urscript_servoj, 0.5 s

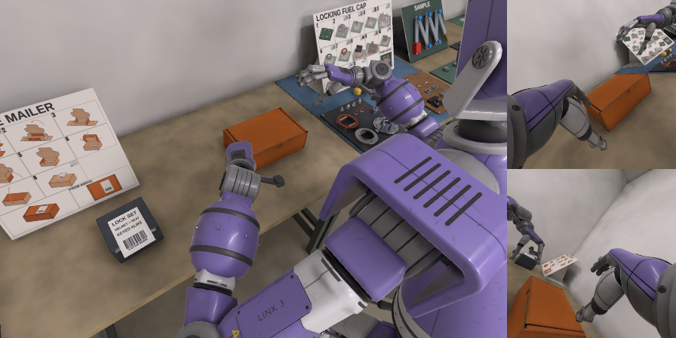R joints 44 31 -3 97 107 -61 -63, 535 -136 1012, 36 69 -62, 26 57 78, 84, tips 15 -2 124, 21 96 126, 4 96 125, -12 97 121. L joints 26 61 -17 134 42 -42 32, 442 159 941, 25 -32 -91, -86 36 -37, 51, tips 15 -2 126, 15 -91 127, 6 -44 73, -10 -40 65. Torso joints 439. Base. Camera 37 446 1520, 51 -39 -77, -57 -82 3
servoj([0.7730, 0.5401, -0.0460, 1.6966, 1.8641, -1.0656, -1.0972]) # right
rq_move(33) # right
set_thumb([0.015, -0.002, 0.124]) # right
set_index([0.021, 0.096, 0.126]) # right
set_middle([0.004, 0.096, 0.125]) # right
set_ring([-0.012, 0.097, 0.121]) # right
servoj([0.4590, 1.0709, -0.2993, 2.3397, 0.7362, -0.7271, 0.5499]) # left
rq_move(121) # left
set_thumb([0.015, -0.002, 0.126]) # left
set_index([0.015, -0.091, 0.127]) # left
set_middle([0.006, -0.044, 0.073]) # left
set_ring([-0.010, -0.040, 0.065]) # left
set_torso([0.439])
set_base([0.000, 0.000, 0.0000])

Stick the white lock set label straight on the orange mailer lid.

servoj([0.7732, 0.5405, -0.0467, 1.6969, 1.8629, -1.0652, -1.0963]) # right
set_thumb([0.015, -0.003, 0.124]) # right
set_middle([0.004, 0.097, 0.125]) # right
servoj([0.2447, 1.6291, -0.3561, 2.1811, 1.1991, -0.0014, 0.3790]) # left
rq_move(122) # left
set_thumb([0.015, -0.002, 0.125]) # left
set_index([0.015, -0.091, 0.126]) # left
set_middle([0.006, -0.043, 0.075]) # left
set_ring([-0.010, -0.041, 0.067]) # left
set_base([0.000, 0.000, -0.0001])
